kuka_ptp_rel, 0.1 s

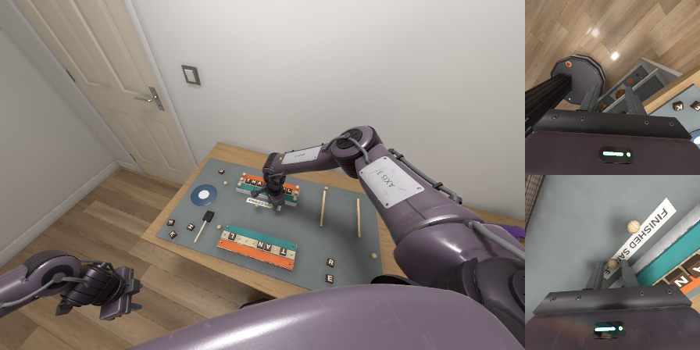R joints 80 16 -131 60 -46 11 -141, 542 -173 832, 0 0 -100, 97 23 0, 31. L joints 60 82 -98 120 -59 -22 39, 293 336 910, -1 1 -100, 99 10 -1, 47. Torso joints 870. Base. Head -14 50. Camera 131 -17 1577, 62 -16 -77, -25 -97 0

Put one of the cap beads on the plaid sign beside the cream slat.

R: PTP_REL {A1 -0.32, A2 -0.23, A3 -0.06, A4 -0.49, A5 0.17, A6 0.08, A7 -0.08}
